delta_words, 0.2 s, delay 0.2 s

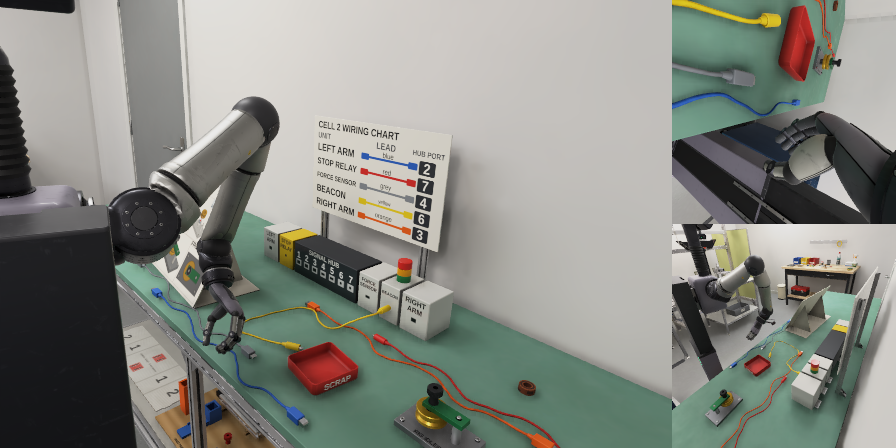R -216 515 758, -35 75 -56, 91 13 -40, 27, tips 13 20 104, 18 59 105, 3 59 105, -10 60 103. Base. Camera 585, 1 32 95, 100 -4 0

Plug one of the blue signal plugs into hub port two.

R right 47 up 1 near 68 tipnear 8 cw 56 tipright 26 close 1t500500500i500500500m501500500 B500500500
